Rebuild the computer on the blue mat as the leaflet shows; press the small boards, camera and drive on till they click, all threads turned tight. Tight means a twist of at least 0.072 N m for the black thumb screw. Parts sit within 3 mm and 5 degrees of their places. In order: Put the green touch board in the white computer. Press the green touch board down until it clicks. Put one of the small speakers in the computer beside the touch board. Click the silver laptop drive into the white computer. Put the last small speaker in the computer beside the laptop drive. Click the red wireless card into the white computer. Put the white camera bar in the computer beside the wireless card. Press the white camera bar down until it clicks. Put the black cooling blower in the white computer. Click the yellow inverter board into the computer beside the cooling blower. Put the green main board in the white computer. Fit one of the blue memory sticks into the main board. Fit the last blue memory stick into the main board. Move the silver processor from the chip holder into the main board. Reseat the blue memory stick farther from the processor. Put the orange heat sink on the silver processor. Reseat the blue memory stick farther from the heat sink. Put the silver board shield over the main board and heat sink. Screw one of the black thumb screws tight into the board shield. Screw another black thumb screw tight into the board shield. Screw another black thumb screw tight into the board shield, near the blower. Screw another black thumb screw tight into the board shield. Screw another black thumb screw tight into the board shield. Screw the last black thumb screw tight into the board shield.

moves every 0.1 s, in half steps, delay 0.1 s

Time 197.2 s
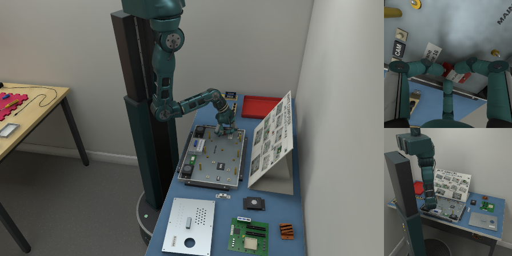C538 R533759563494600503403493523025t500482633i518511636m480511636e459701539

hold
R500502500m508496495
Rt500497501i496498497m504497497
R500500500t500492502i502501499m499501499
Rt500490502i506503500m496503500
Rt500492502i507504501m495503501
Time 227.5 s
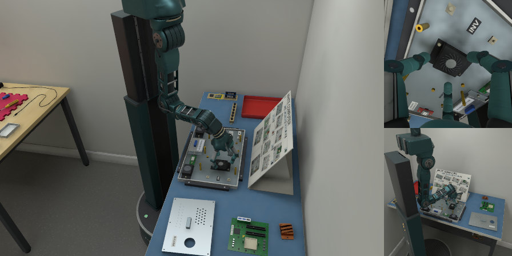C538 R527749504500600501402500520072t500458653i539522653m461523652e466702555

R554464570500478500500t500513500i489494500m510494500
R563470586499474498500t500506500i489494500m510494500
R565472595499474498500t500506500i495497500m504497500
R564476597502474499500i495497500m504497500
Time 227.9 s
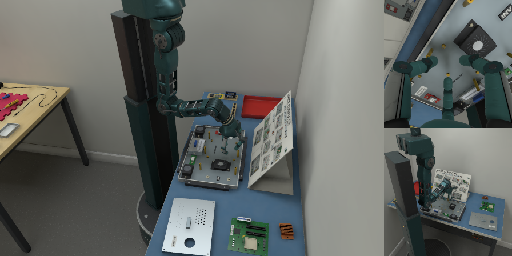C538 R538743519500600500400500504044t500470653i526515653m473516653e465702552

R564478597502472499500t500504499i497498499m503498499
R563484599500472500500t500508497i490494496m510494496
R563486599499474498500t500501500i499499500m501499500
R564486600500474497500t500498501m500500501
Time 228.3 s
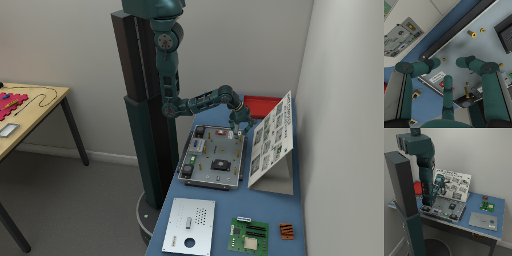C538 R551738539500600499401500485030t500477651i520512651m479512651e471703546

R563486602500472497500m497502502
R563488602499472498500
R563490599499474498500
R563492599496474498500
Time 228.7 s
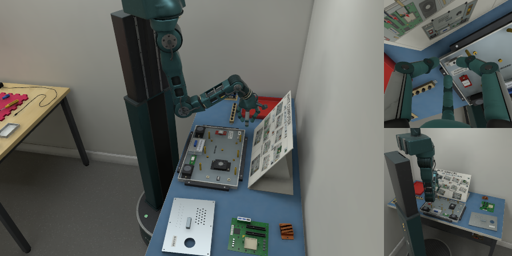C538 R564736560502600497406501466036t500473653i522513652m477513652e483702547

R566496599495474497500
R569500596492474496500
R575504588490472498500
R581514570489472499500
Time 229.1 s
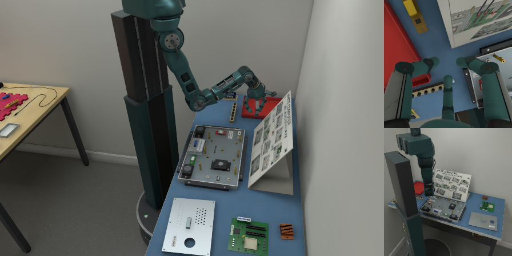C538 R578735580504600492414499449036t500473653i523513652m477513652e499699553

R587522550490474498500
R591532517493476498500
R593540489496478498500
R585546467497480497500
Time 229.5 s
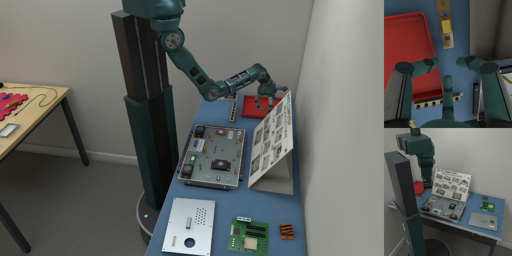C538 R595741588506599486424495435036t500473653i523513652m477513652e515691561

R573548459499482496500
R550546466499488496500
R529542475
R510528487500498497500
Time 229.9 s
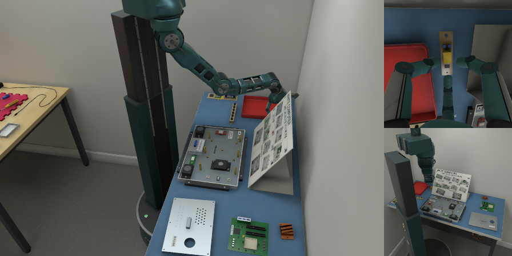C538 R608750582508598485432494427036t500473653i523513652m477513652e528683561

hold
R500502497
hold
hold
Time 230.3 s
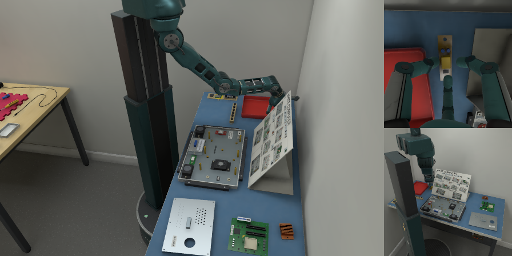C538 R609752581509598485432495427036t500473653i523513652m477513652e529682560

R500512500
R500524500502500499500
R500526500
R500522500t500503500i498499500m502499500
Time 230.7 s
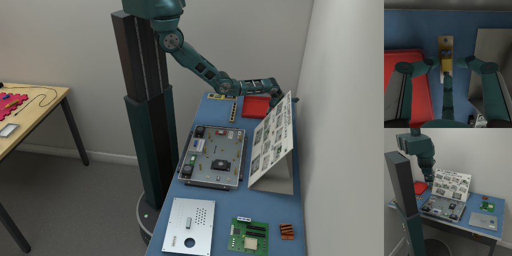C538 R609755581510598486432496427036t500473653i523513652m477513652e530681560

R500518500t500505500i496498500m504498500
R500514500t500505500
Rt500505500i496497500m504498500
Rt500505500i496497500m500500501
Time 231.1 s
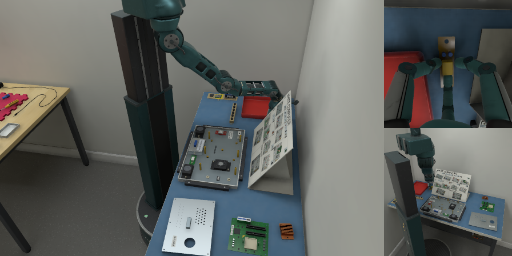C538 R609759581510598486432496427028t500478653i519511652m481511652e531680560

Rt500505500i496497500m498501501
Rt500500499i495497500
Rt500506497i494496497m506497498
Rt500516492i482490489m519489490
Rt500525487i472484479m529483481
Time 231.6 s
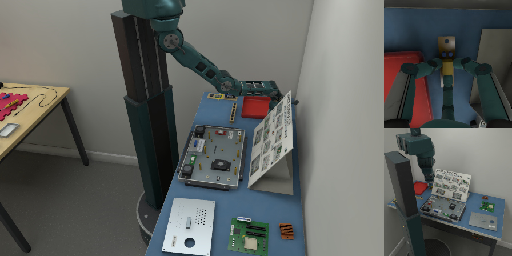C538 R609759581510598486432496427024t500480653i516509653m481511652e531680560

Rt500525486i472484479
Rt500519491i478488486m520488488
hold
R500496500
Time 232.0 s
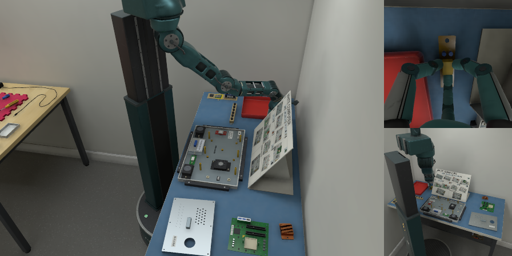C538 R609759581510598486432496427019t500482652i515509652m484509651e531680560

R500476500499498498500
R501448502497496497500
R501420504497492497500
R500402506495486497500t500521488i476486483m523486485
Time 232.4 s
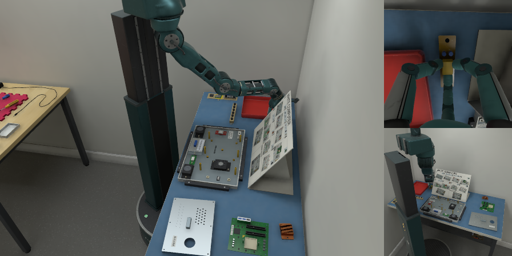C538 R610754581511598485433496426019t500482652i515509652m484509651e529682560

R500390506495482497500t500524486i473484480m526485482
R500384506496482498500t500526485i471483478m528483480
R501382504496482501500i471483478
R501382502497484503500i471483478
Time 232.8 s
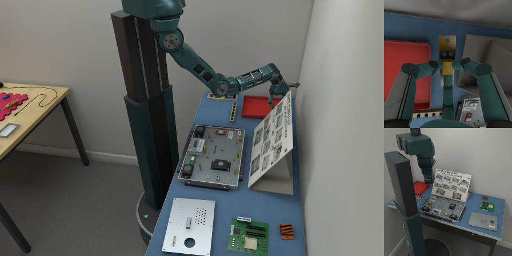C538 R610732582516597484442496419019t500482652i515509652m484509651e527684560

R500382497498486504500i471483478
R501382492498490504500
R496384483500494506500
R492390472
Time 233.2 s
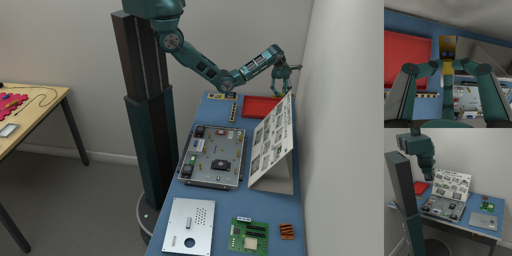C538 R609709581516597484450494414019t500482652i515509652m485509651e533678561

R485404455502504506500
R479424439502508506500
R471444417503514503500
R464462402503520497500
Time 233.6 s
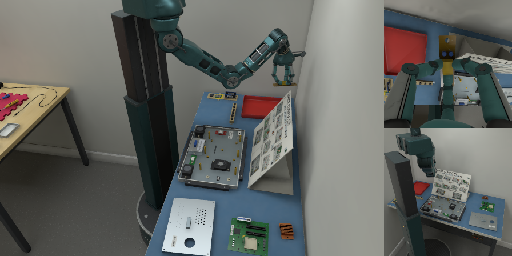C538 R607689573513598485449494414019t500482652i515509652m485509651e539672557

R455482394502526493500
R449498394502528490500
R442510397504528489500
R437518401507526489500
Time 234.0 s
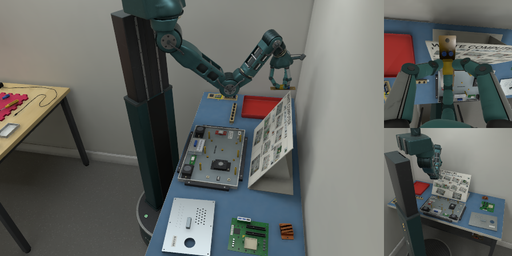C538 R598684553515598485436498424019t500482652i515509652m485509651e535678547

R432528408506522492500
R429536413506518495500
R427544420507512499500
R427550426507508502500t500523487i474483481m525484483
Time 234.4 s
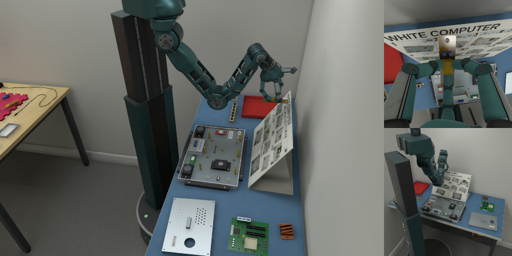C538 R585689533520597487424507435019t500482652i515509652m485509651e522688537

R428556430505506506500t500520490i478486485m521487487
R429562435503504510500t500518491i479487487m519487488
R430566436503500510500i479486487m519487488
R430570439502498509500i479486486m519487487
